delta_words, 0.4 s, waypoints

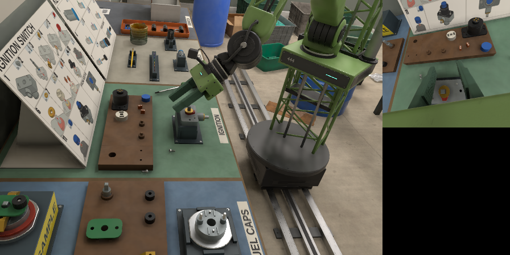R 1 477 747, -73 65 -19, -24 0 97, 46. Base. Camera 559, 6 59 80, 99 -11 0

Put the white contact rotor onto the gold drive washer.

R left 125 down 31 away 2 tipnear 1 tipleft 3 B500500500
